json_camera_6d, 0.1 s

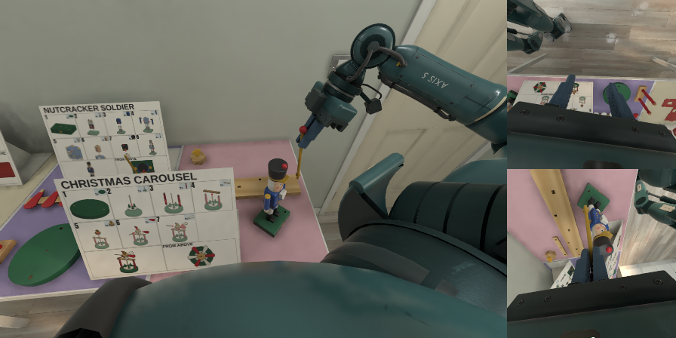R 118 -67 454, -39 68 62, 16 72 -68, 7. L -423 196 128, 0 68 74, -99 -8 7, 55. Base. Head -34 47. Camera 606, 0 -69 -73
{"right": {"position": [0.118, -0.067, 0.454], "rotation": [0.905, 0.165, 0.393, 0.164, 0.718, -0.677], "gripper": 0.007}, "left": {"position": [-0.423, 0.196, 0.128], "rotation": [-0.110, 0.733, -0.671, -0.994, -0.081, 0.075], "gripper": 0.055}, "base": [0.000, 0.000, 0.000], "head": [-0.590, 0.816]}

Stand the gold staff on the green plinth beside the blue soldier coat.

{"right": {"position": [0.120, -0.024, 0.484], "rotation": [0.885, 0.212, 0.415, 0.147, 0.719, -0.679], "gripper": 0.000}, "left": {"position": [-0.423, 0.196, 0.128], "rotation": [-0.110, 0.733, -0.672, -0.994, -0.081, 0.074], "gripper": 0.055}, "base": [0.000, 0.000, 0.000], "head": [-0.587, 0.816]}
